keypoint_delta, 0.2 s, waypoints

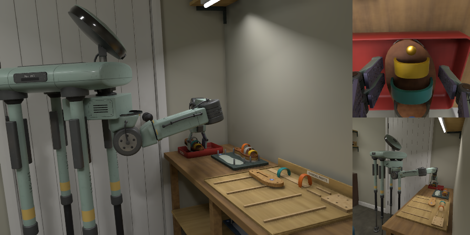R 93 408 1626, -6 99 15, -94 0 -33, 80. Base. Camera 1259, -1 15 99, 100 6 0

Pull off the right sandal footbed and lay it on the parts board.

R499510502501500499500500501 B500500500
